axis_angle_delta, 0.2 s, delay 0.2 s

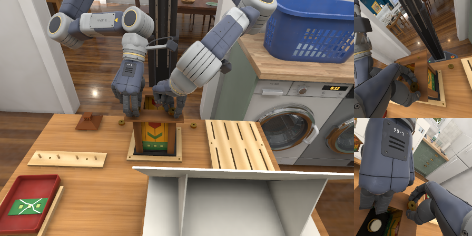R 504 -52 187, 0 1 -100, 98 -19 0, 23, tips 15 27 124, 24 65 125, 6 66 125, -10 42 56, -22 41 51. L 504 57 187, 0 0 -100, 87 49 0, 23, tips 17 -28 124, 24 -65 125, 5 -66 125, -9 -40 57, -22 -40 52. Base. Camera 973 46 577, -74 4 -67, 0 100 6

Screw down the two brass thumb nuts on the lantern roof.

right position: -0.2 0.0 0.0; rotation: -0.01 0.00 1.00 48.0; gripper: 2.9; thumb: 0.0 -0.3 -0.1; index: 0.0 0.4 0.0; middle: 0.0 0.4 0.0; ring: 0.0 -0.1 0.2; little: 0.0 -0.1 0.2
left position: -0.2 0.0 0.0; rotation: 0.01 0.00 1.00 47.8; gripper: 2.7; thumb: 0.0 0.1 0.0; index: 0.0 -0.2 0.0; middle: 0.0 -0.2 0.0; ring: 0.0 0.0 0.0; little: 0.1 -0.1 -0.1
base: 0.0 0.0 0.0
